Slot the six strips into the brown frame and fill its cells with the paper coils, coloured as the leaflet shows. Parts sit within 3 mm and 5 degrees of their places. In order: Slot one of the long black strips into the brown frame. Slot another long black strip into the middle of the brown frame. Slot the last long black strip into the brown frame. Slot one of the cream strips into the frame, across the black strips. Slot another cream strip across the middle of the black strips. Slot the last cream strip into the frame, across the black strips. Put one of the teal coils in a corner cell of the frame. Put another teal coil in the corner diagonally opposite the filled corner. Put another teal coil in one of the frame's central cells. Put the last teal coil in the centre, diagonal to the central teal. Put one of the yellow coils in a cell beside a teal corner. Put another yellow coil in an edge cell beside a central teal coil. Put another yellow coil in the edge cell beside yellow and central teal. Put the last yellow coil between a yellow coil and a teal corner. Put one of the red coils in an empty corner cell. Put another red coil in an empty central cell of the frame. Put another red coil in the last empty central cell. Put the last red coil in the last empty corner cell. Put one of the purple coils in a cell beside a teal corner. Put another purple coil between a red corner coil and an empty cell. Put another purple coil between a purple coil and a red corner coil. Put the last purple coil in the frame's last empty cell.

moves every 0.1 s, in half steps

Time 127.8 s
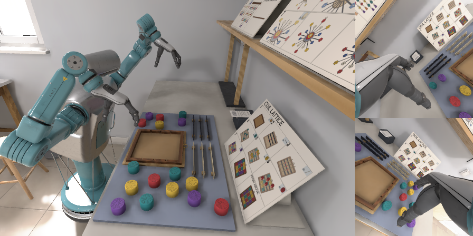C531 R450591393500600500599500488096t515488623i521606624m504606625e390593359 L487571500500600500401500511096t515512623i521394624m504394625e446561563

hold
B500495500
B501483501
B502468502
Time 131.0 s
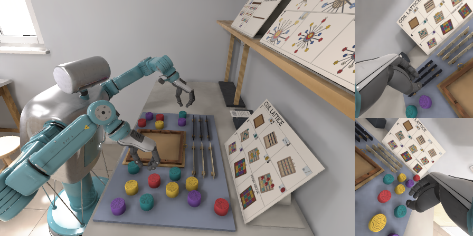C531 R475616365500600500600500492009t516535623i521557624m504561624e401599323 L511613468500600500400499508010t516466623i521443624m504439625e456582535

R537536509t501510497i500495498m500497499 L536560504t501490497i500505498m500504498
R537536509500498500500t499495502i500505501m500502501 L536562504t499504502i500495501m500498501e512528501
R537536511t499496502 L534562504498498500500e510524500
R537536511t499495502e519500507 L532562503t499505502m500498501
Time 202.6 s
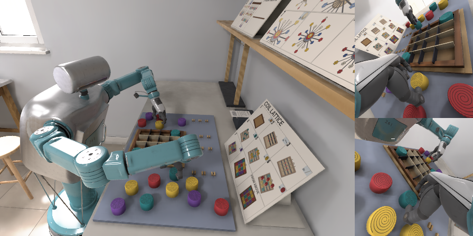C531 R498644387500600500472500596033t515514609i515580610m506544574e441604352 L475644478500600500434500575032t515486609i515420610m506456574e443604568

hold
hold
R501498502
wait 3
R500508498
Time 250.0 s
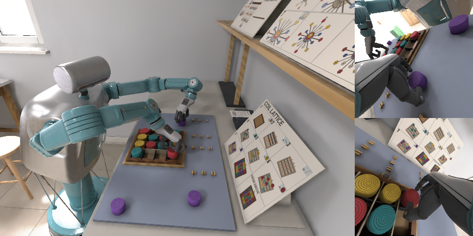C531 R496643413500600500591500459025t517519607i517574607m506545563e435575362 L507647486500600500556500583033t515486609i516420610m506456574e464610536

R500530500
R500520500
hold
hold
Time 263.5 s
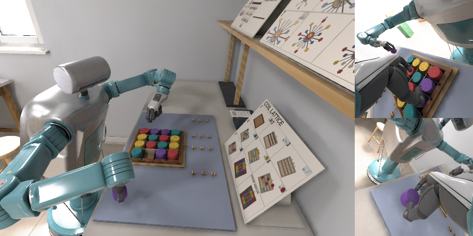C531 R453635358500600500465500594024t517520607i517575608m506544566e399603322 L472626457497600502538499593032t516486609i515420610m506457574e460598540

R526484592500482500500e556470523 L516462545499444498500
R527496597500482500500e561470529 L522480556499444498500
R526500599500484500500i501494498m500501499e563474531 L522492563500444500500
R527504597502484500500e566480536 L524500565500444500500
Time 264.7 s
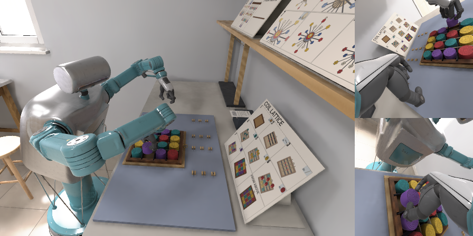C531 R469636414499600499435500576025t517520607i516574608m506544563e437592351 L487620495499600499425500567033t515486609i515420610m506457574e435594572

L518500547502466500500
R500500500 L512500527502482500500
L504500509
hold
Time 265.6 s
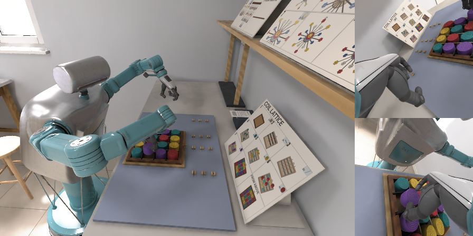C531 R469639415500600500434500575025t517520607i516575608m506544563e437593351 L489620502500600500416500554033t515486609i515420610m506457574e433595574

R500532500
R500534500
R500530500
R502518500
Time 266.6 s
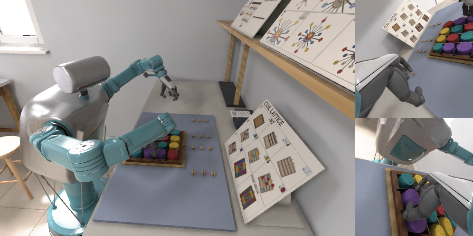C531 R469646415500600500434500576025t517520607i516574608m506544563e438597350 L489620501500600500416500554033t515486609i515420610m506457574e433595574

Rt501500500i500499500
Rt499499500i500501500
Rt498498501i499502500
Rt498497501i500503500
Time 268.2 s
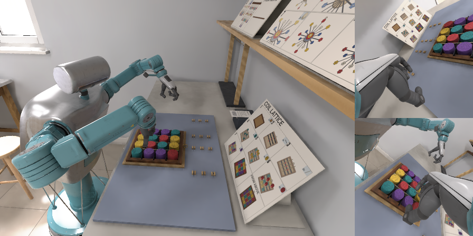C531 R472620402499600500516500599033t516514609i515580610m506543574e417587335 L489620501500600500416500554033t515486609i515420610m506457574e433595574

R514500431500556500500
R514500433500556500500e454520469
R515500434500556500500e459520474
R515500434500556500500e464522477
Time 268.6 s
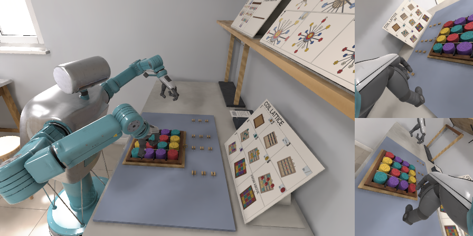C531 R475620388500600501555499584033t516514609i515580610m506543574e407591328 L489620501500600500416500554033t515486609i515420610m506457574e433595574

R514498433498556500500e468522480
R514500431498556500500e471522483
R515500434500554500500e477520486
R514500440500544500500
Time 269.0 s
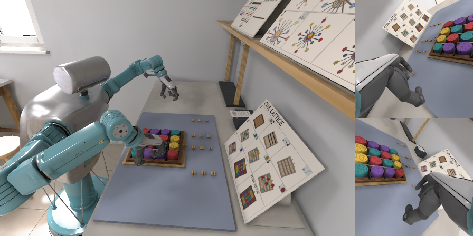C531 R478620374500600501583500555033t516514609i515580610m506543574e401595324 L489620501499600500416500554033t515486609i515420610m506457574e433595574

R509500451498532500500
R505500470498518500500
hold
hold
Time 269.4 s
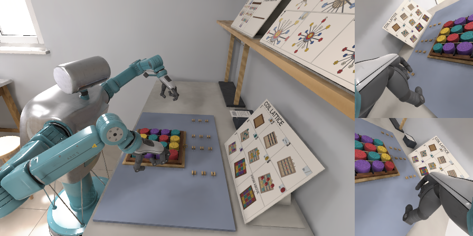C531 R480620367500600501591500541033t516514609i515580610m506543574e399596323 L489620501500600500416500554033t515486609i515420610m506457574e433595574

hold
hold
hold
hold
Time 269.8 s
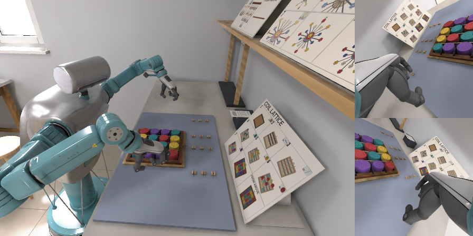C531 R480620367500600500591500542033t516514609i515580610m506543574e399596323 L489620501500600500416500554033t515486609i515420610m506457574e433595574

hold
hold
hold
hold
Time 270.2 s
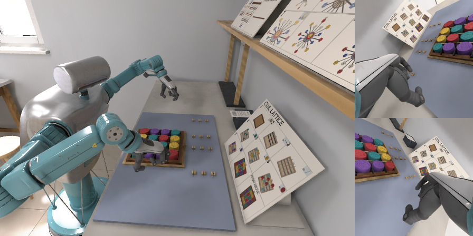C531 R480620367500600500591500542033t516514609i515580610m506543574e399596323 L489620501500600500416500554033t515486609i515420610m506457574e433595574

done
